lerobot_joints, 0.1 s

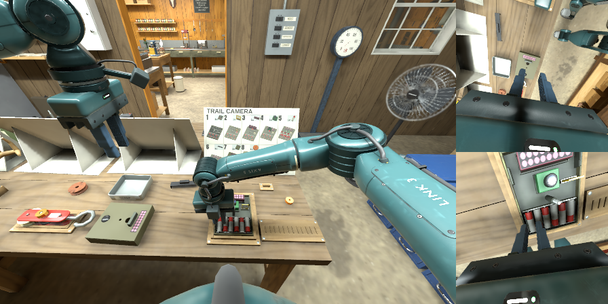R joints 88 4 -108 90 -92 78 -91, 396 29 916, 0 -10 -99, -3 -99 10, 17. L joints 126 53 -101 110 115 -101 -34, 393 234 1204, 2 2 -100, -100 1 -2, 28. Torso joints 458. Base. Head 0 37. Camera 116 0 1400, 80 0 -61, 0 -100 0
{"right_j1.pos": 88.5, "right_j2.pos": 4.2, "right_j3.pos": -108.3, "right_j4.pos": 90.3, "right_j5.pos": -91.9, "right_j6.pos": 77.6, "right_j7.pos": -91.4, "right_grip.pos": 16, "left_j1.pos": 126.1, "left_j2.pos": 53.2, "left_j3.pos": -100.5, "left_j4.pos": 109.7, "left_j5.pos": 115.1, "left_j6.pos": -100.8, "left_j7.pos": -34.2, "left_grip.pos": 25, "t1.pos": 458.2, "forward.pos": 0.0, "left.pos": 0.0, "turn_left.pos": 0.0, "pan.pos": 0.1, "tilt.pos": 37.3}

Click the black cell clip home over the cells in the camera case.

{"right_j1.pos": 92.4, "right_j2.pos": 5.3, "right_j3.pos": -105.1, "right_j4.pos": 92.6, "right_j5.pos": -88.4, "right_j6.pos": 81.1, "right_j7.pos": -91.4, "right_grip.pos": 16, "left_j1.pos": 126.1, "left_j2.pos": 53.2, "left_j3.pos": -100.5, "left_j4.pos": 109.7, "left_j5.pos": 115.1, "left_j6.pos": -100.8, "left_j7.pos": -34.2, "left_grip.pos": 25, "t1.pos": 458.3, "forward.pos": 0.0, "left.pos": 0.0, "turn_left.pos": 0.0, "pan.pos": 0.2, "tilt.pos": 37.2}
